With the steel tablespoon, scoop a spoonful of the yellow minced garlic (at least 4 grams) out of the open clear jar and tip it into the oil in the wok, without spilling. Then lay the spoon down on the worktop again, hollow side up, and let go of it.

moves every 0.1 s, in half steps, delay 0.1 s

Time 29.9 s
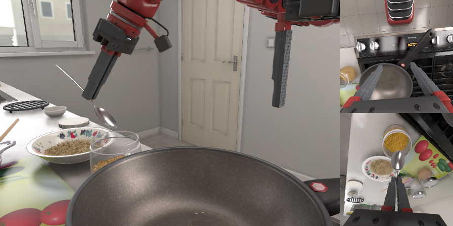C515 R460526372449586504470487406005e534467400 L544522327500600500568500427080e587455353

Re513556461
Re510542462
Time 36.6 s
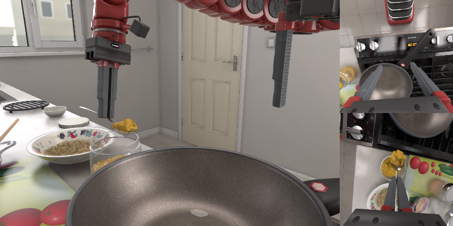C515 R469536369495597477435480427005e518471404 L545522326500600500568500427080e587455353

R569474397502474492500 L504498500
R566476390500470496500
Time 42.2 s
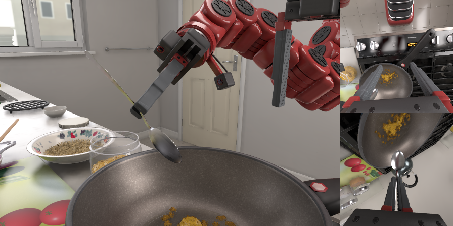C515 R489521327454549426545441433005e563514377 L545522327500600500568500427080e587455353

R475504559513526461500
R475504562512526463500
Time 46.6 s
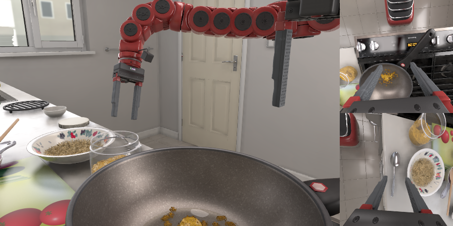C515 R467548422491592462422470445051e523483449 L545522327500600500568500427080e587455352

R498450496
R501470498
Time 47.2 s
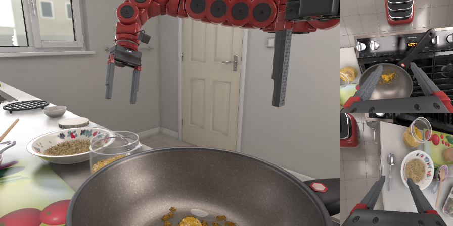C515 R465539422492592461422469445064e521474449 L545522327500600500568500427080e587455353

hold
hold
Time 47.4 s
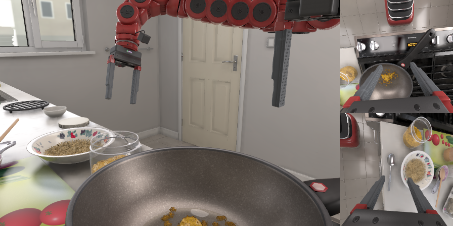C515 R465539422492592461422470445064e521474449 L545522327500600500568500427080e587455353

hold
hold
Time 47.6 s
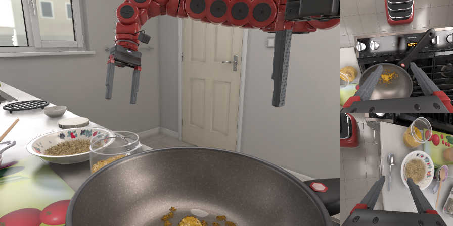C515 R465539422492592461422470445064e521474449 L545522327500600500568500427080e587455352

hold
hold
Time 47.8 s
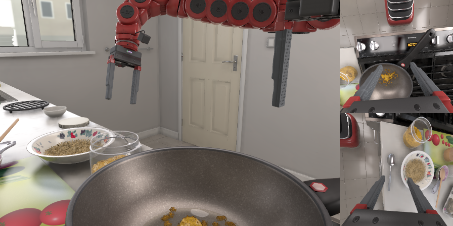C515 R465539422492592461422470445064e521474449 L545522327500600500568500427080e587455353

hold
hold
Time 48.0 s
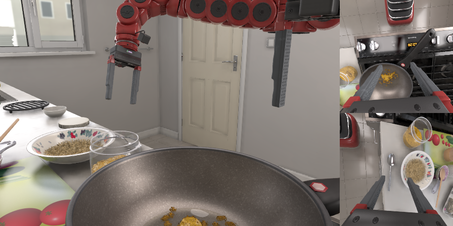C515 R465539422492592461422470445064e521474449 L545522327500600500568500427080e587455352

hold
hold
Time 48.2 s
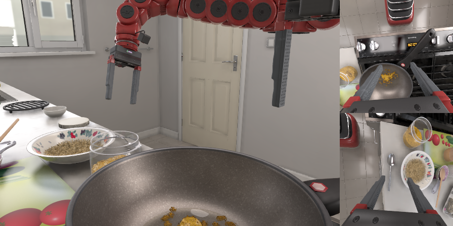C515 R465539422492592461422470445064e521474449 L545522327500600500568500427080e587455352

hold
hold
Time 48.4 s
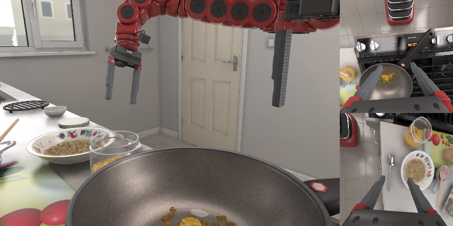C515 R465539422492592461422470445064e521474449 L545522327500600500568500427080e587455352

hold
hold
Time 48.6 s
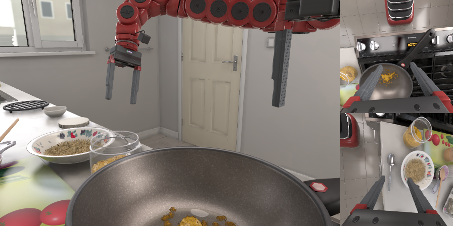C515 R465539422492592461422470445064e521474449 L545522327500600500568500427080e587455352

hold
hold
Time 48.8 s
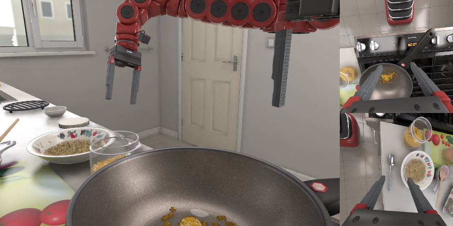C515 R465539422492592461422470445064e521474449 L545522327500600500568500427080e587455352

done
